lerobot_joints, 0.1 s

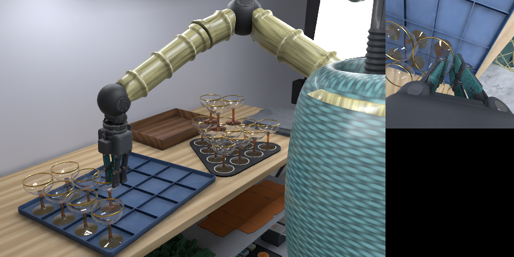R joints 118 5 65 100 -70 -64 -13, 645 210 132, 10 2 -99, -98 -15 -10, 12. Torso joints 565. Camera -215 770 631, 66 -67 -34, -72 -69 -3
{"j1.pos": 118.1, "j2.pos": 4.7, "j3.pos": 65.2, "j4.pos": 100.1, "j5.pos": -70.1, "j6.pos": -64.2, "j7.pos": -12.7, "grip.pos": 10, "t1.pos": 565.3}

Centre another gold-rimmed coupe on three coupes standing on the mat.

{"j1.pos": 120.5, "j2.pos": 7.0, "j3.pos": 67.6, "j4.pos": 100.5, "j5.pos": -67.8, "j6.pos": -67.4, "j7.pos": -14.4, "grip.pos": 0, "t1.pos": 565.7}
